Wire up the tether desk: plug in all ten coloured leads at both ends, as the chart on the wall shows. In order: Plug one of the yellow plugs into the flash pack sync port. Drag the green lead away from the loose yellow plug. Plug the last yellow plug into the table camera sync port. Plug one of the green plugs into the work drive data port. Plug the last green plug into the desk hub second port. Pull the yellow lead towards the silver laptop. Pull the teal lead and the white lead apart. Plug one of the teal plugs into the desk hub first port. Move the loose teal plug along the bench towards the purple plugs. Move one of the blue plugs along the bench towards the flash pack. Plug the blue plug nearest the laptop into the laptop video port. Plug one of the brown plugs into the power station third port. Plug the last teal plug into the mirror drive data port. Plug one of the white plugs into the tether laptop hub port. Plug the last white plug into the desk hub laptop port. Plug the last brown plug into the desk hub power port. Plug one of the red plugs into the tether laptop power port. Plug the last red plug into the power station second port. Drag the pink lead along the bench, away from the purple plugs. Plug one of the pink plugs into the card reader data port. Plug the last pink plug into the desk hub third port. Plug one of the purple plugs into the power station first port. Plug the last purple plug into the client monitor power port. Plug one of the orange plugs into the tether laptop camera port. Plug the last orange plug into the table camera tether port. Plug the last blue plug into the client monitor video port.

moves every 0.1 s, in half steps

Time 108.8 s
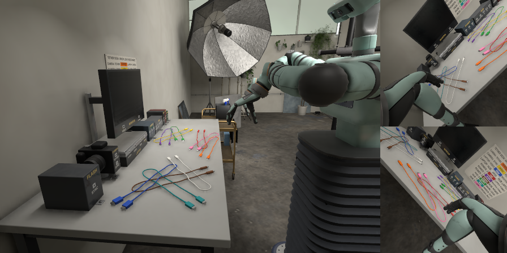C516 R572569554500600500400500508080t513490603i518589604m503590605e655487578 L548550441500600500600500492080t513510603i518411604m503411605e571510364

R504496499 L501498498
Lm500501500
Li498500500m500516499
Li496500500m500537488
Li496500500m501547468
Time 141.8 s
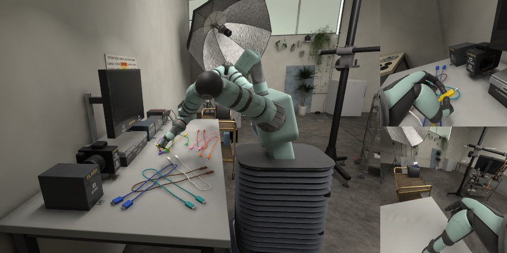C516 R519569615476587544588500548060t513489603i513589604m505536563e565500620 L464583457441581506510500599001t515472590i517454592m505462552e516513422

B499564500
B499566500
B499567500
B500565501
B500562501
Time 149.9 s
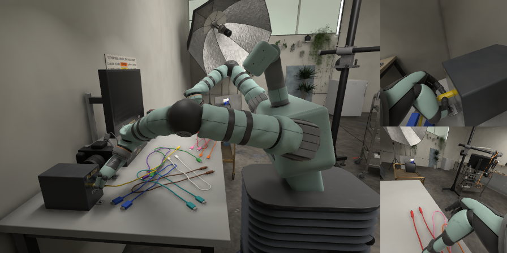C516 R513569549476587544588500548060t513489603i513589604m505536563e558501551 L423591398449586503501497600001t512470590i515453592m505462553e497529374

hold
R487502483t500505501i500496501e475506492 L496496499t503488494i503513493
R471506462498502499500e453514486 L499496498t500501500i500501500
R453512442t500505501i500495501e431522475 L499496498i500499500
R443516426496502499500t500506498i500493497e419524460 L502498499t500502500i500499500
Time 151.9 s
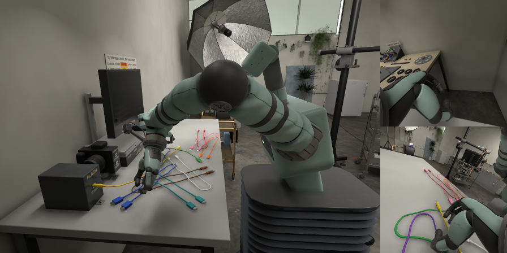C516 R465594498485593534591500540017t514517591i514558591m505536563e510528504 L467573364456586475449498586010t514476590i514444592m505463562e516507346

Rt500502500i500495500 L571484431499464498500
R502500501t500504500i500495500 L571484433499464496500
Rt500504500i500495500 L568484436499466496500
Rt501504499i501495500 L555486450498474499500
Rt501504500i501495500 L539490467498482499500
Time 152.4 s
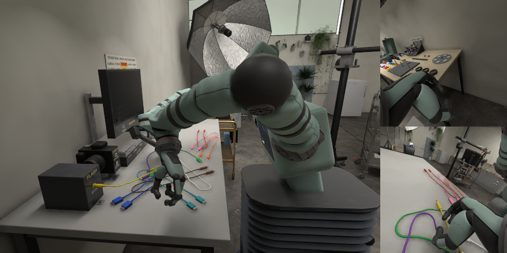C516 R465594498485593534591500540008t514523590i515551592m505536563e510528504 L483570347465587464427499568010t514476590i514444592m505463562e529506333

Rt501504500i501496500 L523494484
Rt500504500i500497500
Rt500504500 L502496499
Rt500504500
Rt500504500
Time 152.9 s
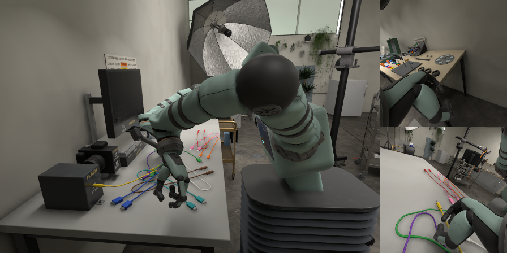C516 R465594498485593534591500541001t515528591i515547592m505536563e510528504 L485570345467587463425500566010t514476590i514444592m505463562e530506332

Rt500504500
Rt500502498i500497498m500500499
R505496503t500501500i500499500 L503494503
Rt500502499i500498499
Rt501505498i501495498m500500498
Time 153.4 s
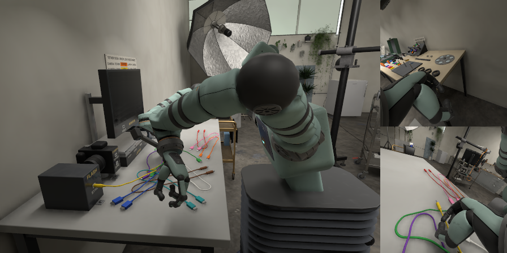C516 R465594499485593534591500541000t515532590i516546591m505536562e510528504 L485570346467587463425500566010t514476590i514444592m505463562e530506332

Rt500501500i500501500m500500501
R502498501t500499501
R500502506
R496512516
R492520525
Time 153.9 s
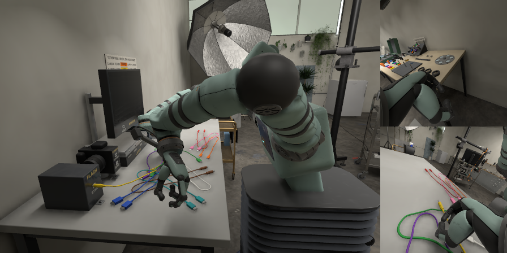C516 R464596501485593534591500540000t515532590i516547591m505536563e510529505 L485570346467587463425500566010t514476590i514444592m505463562e530506332

R490526532
R490528532
R491522527
R495518518
R500518508
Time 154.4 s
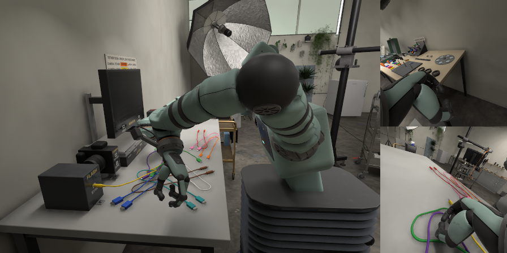C516 R461604507485593534592500540000t515532590i516547591m505536563e509535506 L485570346467587463425500566010t514476590i514444592m505463562e530506332

R503516503
R504510501
hold
hold
hold
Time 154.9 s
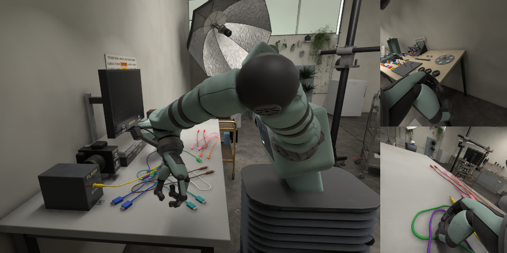C516 R461606507485593534591500541000t515532590i516547591m505536563e508537506 L485570346467587463425500566010t514476590i514444592m505463562e530506332

R505498511
R506498523
R509498535
R511496542
R510496545
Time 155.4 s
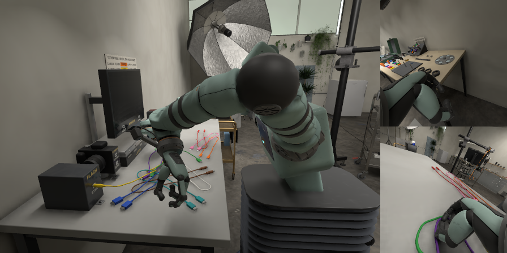C516 R462606515485593534591500541000t515532590i516547591m505536563e510536512 L485570346467587463425500566010t514476590i514444592m505463562e530506332

R511498547
R511498547i500500501
R511496547
R511496547
R510498545
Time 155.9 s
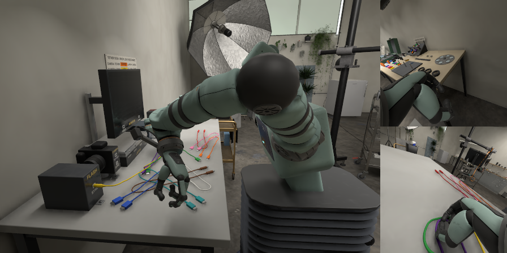C516 R465606528485593534591500540000t515532591i516546592m505536563e512534520 L485570346467587463425500566010t514476590i514444592m505463562e530506332

R510498545i499501501
R512498546e510508528
R511498547i499502501 Le492508500
R510498545
R510498537
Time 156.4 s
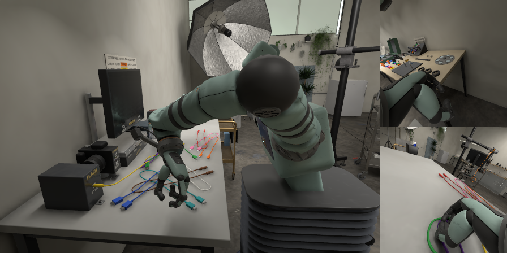C516 R467606540485593534591500540000t515532591i516546592m505536563e516534528 L485570346467587463425500566010t514476590i514444592m505463562e530507331

R507498525i499503501
R504498514
hold
hold
hold
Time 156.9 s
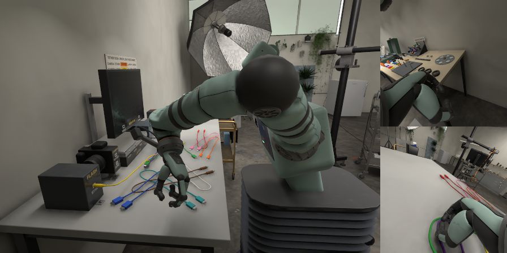C516 R467606542485593534591500540000t515532591i515547592m505536563e517534530 L485570346467587463425500566010t514476590i514444592m505463562e530507331

hold
hold
hold
R504500507
R507500517i500501500
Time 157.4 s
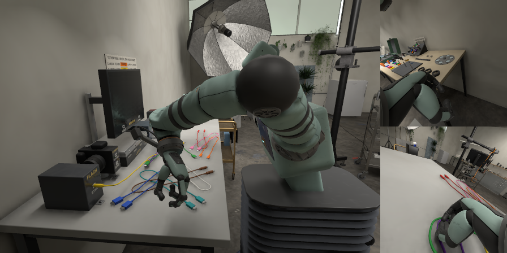C516 R467606543485593534591500541000t515532591i515547592m505536563e517534530 L485570346467587463425500566010t514476590i514444592m505463562e530507331

R508500529
R508498537
R508498539
R509498541502500501500i499501502
R508498539
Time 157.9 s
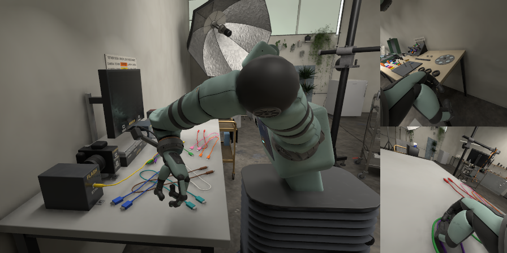C516 R469606553485592535591500540000t515532591i516547591m505536563e519533535 L485570346467587463425500566010t514476590i514444592m505463562e530507331

R508498539
R508498539
R507498540
R507498540
R508498539
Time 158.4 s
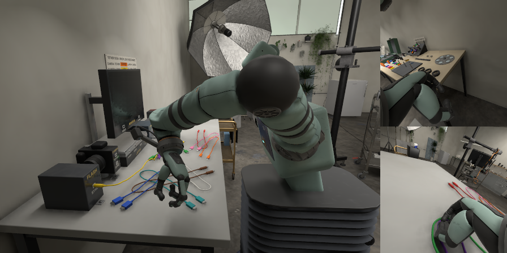C516 R471606563485592535591500540000t515532591i515547592m505536563e522534539 L485570346467587463425500566010t514476590i514444592m505463562e530507331

R508498539
R508498539
R508500529
R505500519
R503498512
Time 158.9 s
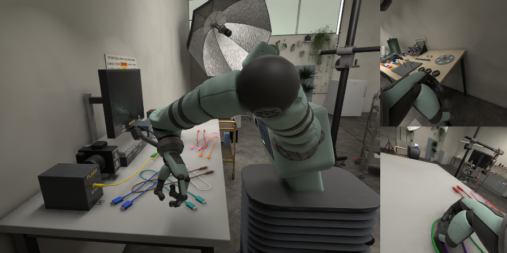C516 R472606571485592535591500540000t515532591i515546592m505536563e524535542 L485570346467587463425500566010t514476590i514444592m505463562e530507331

hold
Ri500502501
hold
hold
R505500509498500501500i499502500
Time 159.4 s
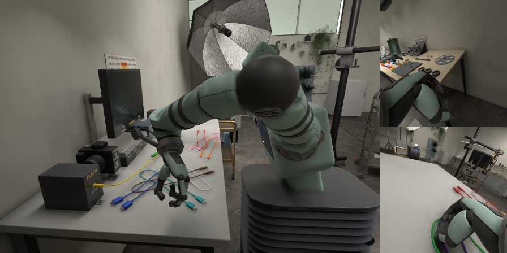C516 R472606572485592535591500540000t515532591i516547592m505536563e524535542 L485570346467587463425500566010t514476590i514444592m505463562e530507331

R505500519
R506500529
R508498537i499502501
R508498539
R509500541
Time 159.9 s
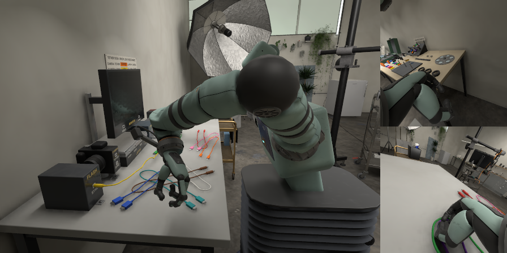C516 R473606581485593534592500540000t515532590i516547591m505536563e525536544 L485570346467587463425500566010t514476590i514444592m505463562e530507331

R509498541i499502502
R510498539
R510500539t499500500
R509500541
R509500541
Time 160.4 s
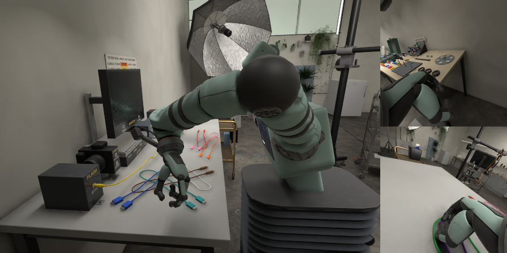C516 R475606592485593534592500540000t514532590i515547592m505536563e526539546 L485570346467587463425500566010t514476590i514444592m505463562e530507331

R509500541
R509500541500498500500
R509500541
R509500541500500500500t501500500
R508500539
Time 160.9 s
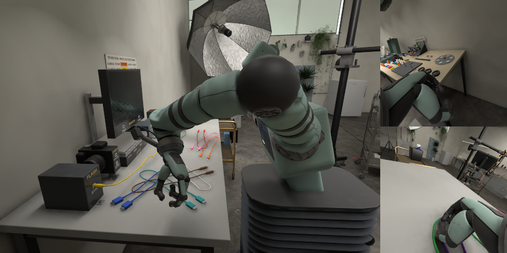C516 R477606603485593534591500541000t514532590i515547592m505536563e526544547 L485570346467587463425500566010t514476590i514444592m505463562e530507331

R508500539
R510500539
R508500529
R507500519
R506500509
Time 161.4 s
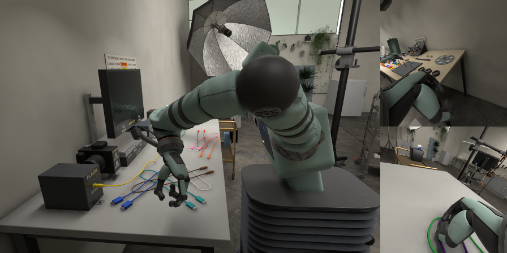C516 R478606611485593534591500541000t515532590i515547592m505536563e524554544 L485570346467587463425500566010t514476590i514444592m505463562e530507331

hold
hold
hold
hold
hold
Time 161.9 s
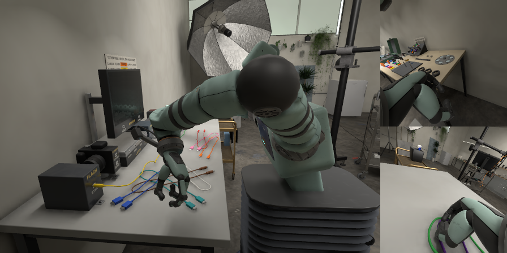C516 R478606612485593534591500541000t515532590i515547592m505536563e523556543 L485570346467587463425500566010t514476590i514444592m505463562e530507331

R513500503
R523500508501500502500
R534502518i499502502
R540500526
R541500530
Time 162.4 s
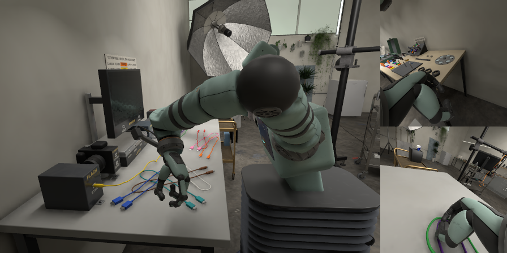C516 R485606617484592535591500541000t515532590i516546591m505536563e530547551 L485570346467587463425500566010t514476590i514444592m505463562e530507331

R540500533
R540500533
R539502531i499504502
R542500532i499505503
R539500531
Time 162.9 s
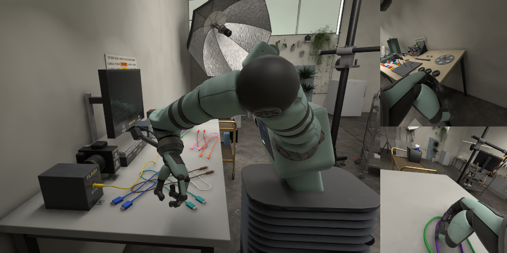C516 R495606626484593535591500541000t515532590i516546592m505536563e537545557 L485570346467587463425500566010t514476590i514444592m505463562e530507331

R531500525
R521498517
R512484505i499505503
R501462498
R495434491i500500499
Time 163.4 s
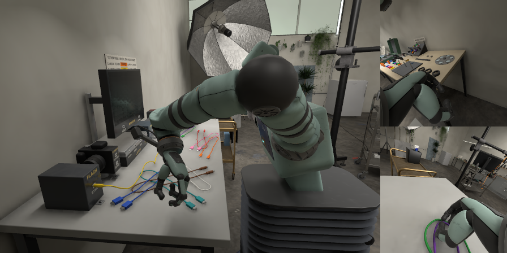C516 R498601629484593534591500541000t515532590i515551594m505536563e540542559 L485570346467587463425500566010t514476590i514444592m505463562e530507331

R494420487i501497498
R497432488
R498452492i500498499
R499474496
hold
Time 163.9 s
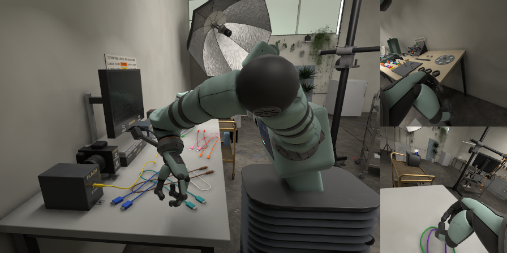C516 R497588627484593534591500541000t515532590i515548592m505536563e541534558 L485570346467587463425500566010t514476590i514444592m505463562e530507331

Re496512501
hold
hold
R506490476 L500498516500508500500t501502500i500499500
R509486450502498501500 L497502536500516500500
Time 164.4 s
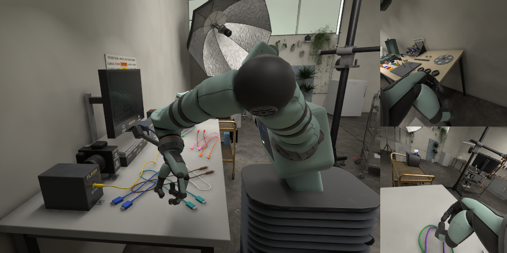C516 R497587624484592535591500541000t515532590i515548592m505536563e544533559 L484570349465587464428500570011t514477590i515444592m505463562e529506332

R516480427 L497504549499524502500t500501500
R517476408502498501500 L495504557499534502500
R519474400504498501500 L495504559499538502500
R518474398504498501500 L495504557501536502500
R516474396502498501500 L492504556501536502500
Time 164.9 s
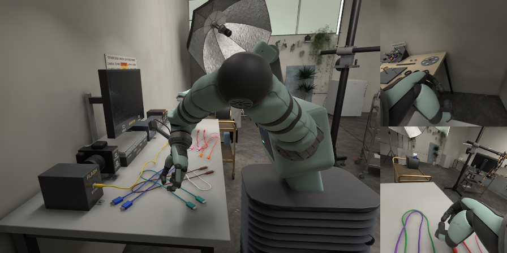C516 R501581598481590539590500544000t515532590i515547592m505536563e557521563 L482572366454585475454500589011t514478590i514443592m505463562e523505339

R516474398502498501500 L492504556501536502500
R517474400502498501500 L495504557501536502500
R518474398502498501500 L495504557501538504500
R518472398504498501500 L492504556501538504500
R516472398 L492504556501536504500
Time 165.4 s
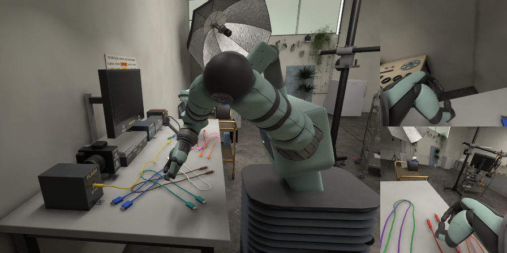C516 R504574570477588542588501547000t515532590i515547592m505536563e560515561 L480573383446584493488500599011t514478590i514443592m505463562e518504347

R516474398502500499500 L492504556501536504500
R517476402504498501500 L492504556501538502500
R514478422 L492504556501538502500
R511484447500500500500 L492502556503536503500
R505492474 L493502558503536503500
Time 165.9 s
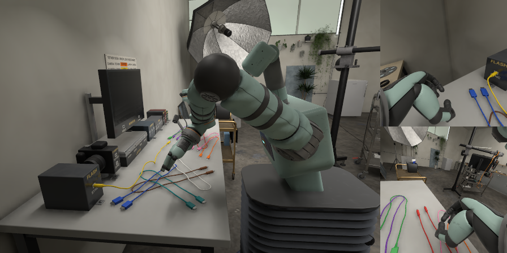C516 R507570550475586544588500548000t515532590i515547592m505536563e555509556 L477575400445582513523500597011t514478590i514443592m505463562e514504354

R504496491 L493502558501538504500
L493504558501538504500
L490504556502536501500
L490502556502536501500
L490502555503538503500
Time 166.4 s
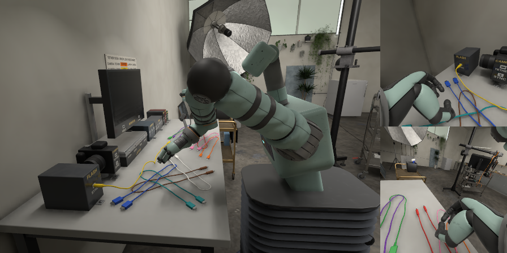C516 R507570550476587544588500548000t515532590i515547592m505536563e554509555 L475577417451581532555500583011t514478590i514443592m505463562e511506360

L490504555503538503500
L490504556503536503500
L490502556505536503500
L490502556504538501500
L488502555504538501500
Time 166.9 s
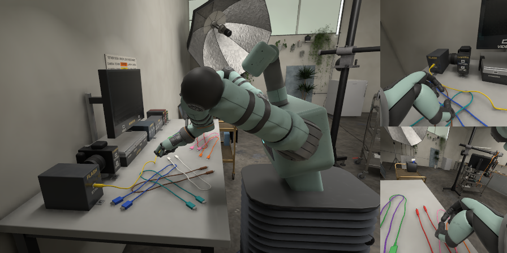C516 R507570550476587544588500548000t515532590i515547592m505536563e554509555 L472579435465579549581500559011t514478590i514443592m505463562e507510362

L488504555503538503500
L488504555503536503500
L488502557505536503500
L488502557504538501500
L488502555504538501500
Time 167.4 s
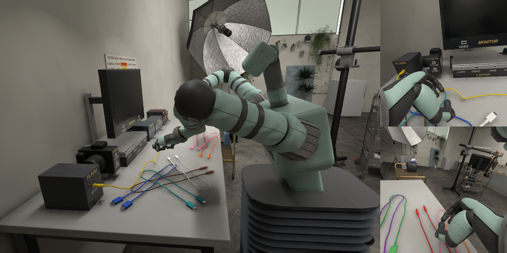C516 R507570550476587544588500548000t515532590i515547592m505536563e554509555 L470581452483578561596500527011t514478590i514443592m505463562e503517363

L488502557504536501500
L486504557504536501500
L486502557504536501500
L486502557504538501500
L486502557506538500500e487522530
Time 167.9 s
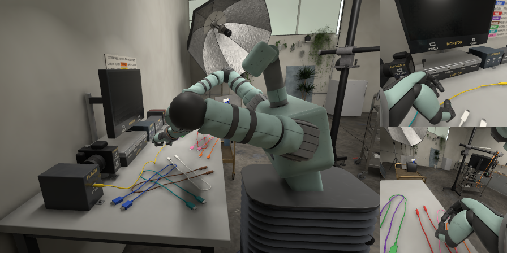C516 R507570550476587544588500548000t515532590i515547592m505536563e554509555 L467582469506576565600499491011t514478590i514443592m505463562e499524369

L486504557506534500500
L488502549504526501500
L490500538502518501500
L495496518502510501500
L499496502
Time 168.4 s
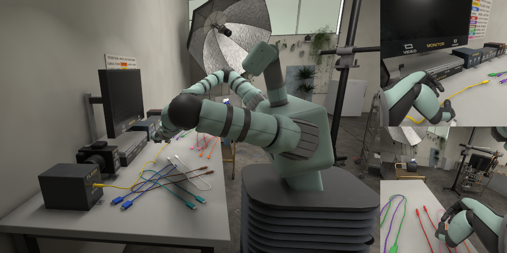C516 R507570550476587544588500548000t515532590i515547592m505536563e554509555 L465583480518574564596500472011t514478590i514443592m505463562e498526377

hold
L501496498
hold
hold
R501496498 L501498496
R499496496 L503500495
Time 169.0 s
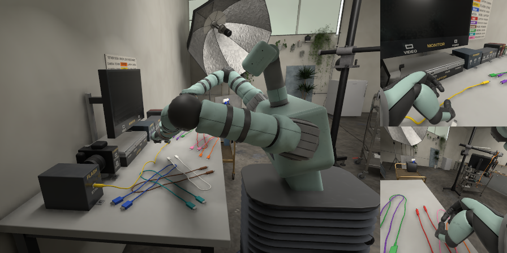C516 R507570550476587544588500548000t515532590i515547592m505536563e554509555 L465584480518574565596500473011t514478590i514443592m505463562e498526377

hold
L501498498
R503496497
hold
B500497500
B500486500
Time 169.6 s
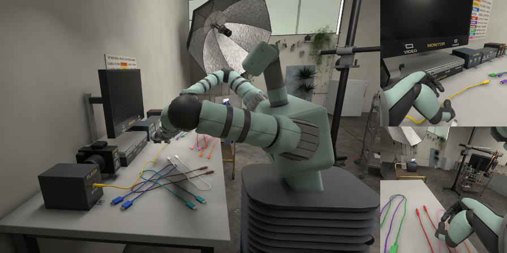C516 R507569549476587544588500548000t515532590i515547592m505536563e554509556 L465584480518574565596500473011t514478590i514443592m505463562e498526378

B500471500
B500458500
B500449500
B501445500
B501446501
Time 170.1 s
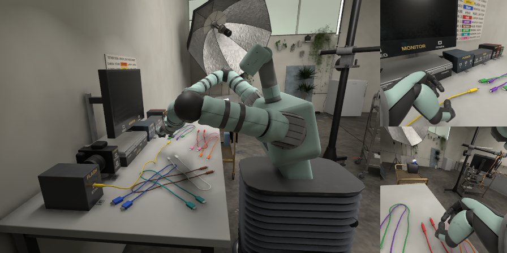C516 R509570574476587543588500548000t515532590i515547592m505536563e557509579 L468584504518574564596500473011t514478590i514443592m505463562e500526401

B500451501
L502496491500500500500 B500461500
B500475500
B500489500
hold
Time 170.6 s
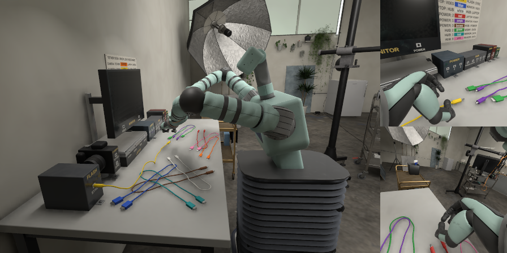C516 R511570592476587543588500548000t515532590i515547592m505536563e558508596 L469584522518575564596500473011t514478590i514443592m505463562e502526418

hold
hold
hold
L497508511
L490518515
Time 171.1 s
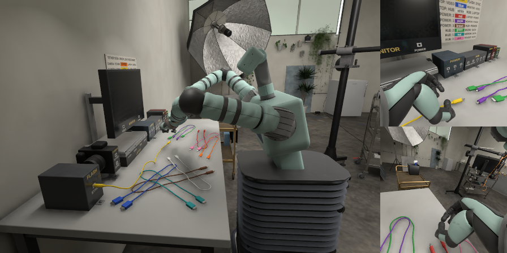C516 R511570591476587543588500548000t515532590i515547592m505536563e558509597 L469585522518575564596500473011t514478590i514443592m505463562e502527420

L483528521
L478536525
R501496498 L482530524
L488520516
L494510508
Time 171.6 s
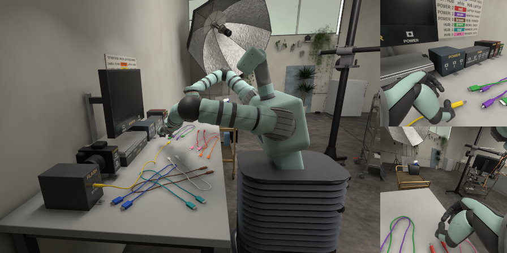C516 R511570591476587544588500548000t515532590i515547592m505536563e558509597 L463593528518575564596500473011t514478590i514443592m505463562e500533428

L499504504
hold
L501498498
hold
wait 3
L507512511500510500500
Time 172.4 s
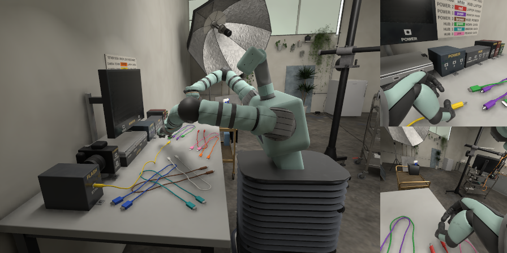C516 R511570591476587544588500548000t515532590i515547592m505536563e558509597 L463594529518574564596500473011t514478590i514443592m505463562e500535429

L510528522500516500500
L512534528501510502500
L514536527
L510530516502500499500
L506522500
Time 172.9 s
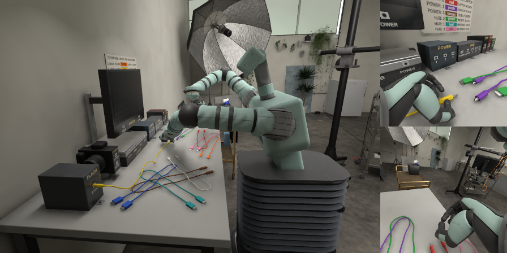C516 R511570591476587544588500548000t515532590i515547592m505536563e558509597 L465604536523574563594500465011t514478590i514443592m505463562e500542436

L503512497
L503504497
hold
hold
hold
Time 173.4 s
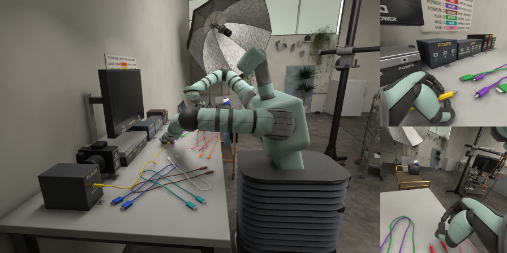C516 R511570591476587544588500548000t515532590i515547592m505536563e558509597 L465606536523574563594500465011t514478590i514443592m505463562e500544435

hold
Lt500495500i500505500
L503500497
Li500505500
Li501505500
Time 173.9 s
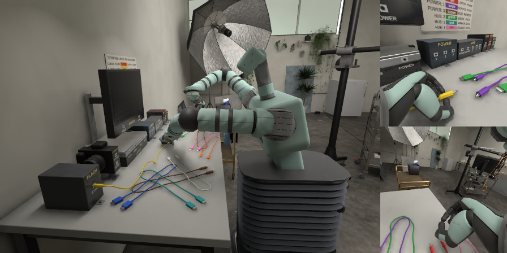C516 R511570591476587544588500548000t515532590i515547592m505536563e558509596 L465606535523574563594500465005t514473590i515448592m505463562e500545435

Li501505500
Lt500499500i500505500
Lt501500500i500500499
Lt501492496i502510494m500500499
Lt502483490i504518488m500500497
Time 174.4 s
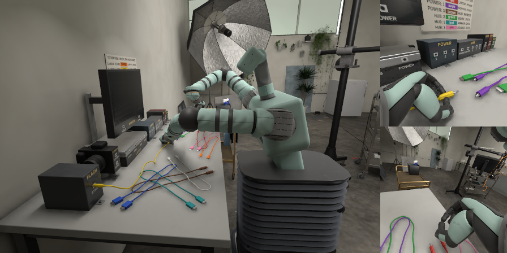C516 R511570591476587544588500548000t515532590i515547592m505536563e558509596 L465606535523574563594500465002t515472590i516452591m505463562e500545435

Lt503477485i505522483
Lm500500497
Lm500500497
Li505522483
Lm500500497
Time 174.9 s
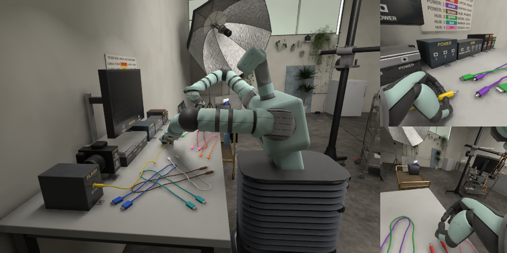C516 R511570591476587544588500548000t515532590i515547592m505536563e558509596 L465606535523574563594500465000t514471590i516453592m505463557e500545435

hold
L504490499
L504476499t504477484m500500498
L503452495500494500500
L504422493500482500500
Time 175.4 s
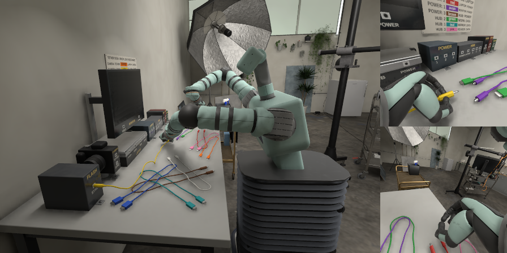C516 R511570591476587544588500548000t515532590i515547592m505536563e558509596 L465601535522574563595500467000t515471591i516453592m505463554e500541435

L504416478500474500500m500499499e505446480
L503432456500468500500
L499452436500464500500
L496474424500464500500
L495490419500464500500
